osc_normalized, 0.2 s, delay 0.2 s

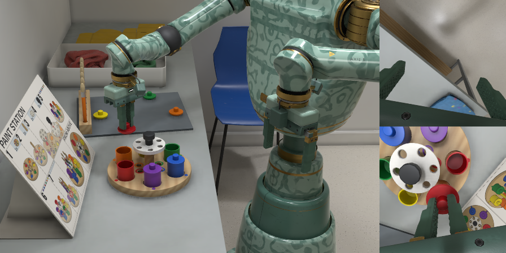R 546 -128 168, 0 0 -100, 96 27 0, 16. L 410 370 272, 1 0 -100, 0 100 0, 110. Base. Camera 1136 1109 843, -49 -75 -45, -84 54 1

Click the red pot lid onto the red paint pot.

[0.024, 0.050, -0.176, 0.000, 0.000, 0.000, 0.85, 0.000, 0.000, 0.000, 0.000, 0.000, 0.000, -1.00, 0.000, 0.000, 0.000]
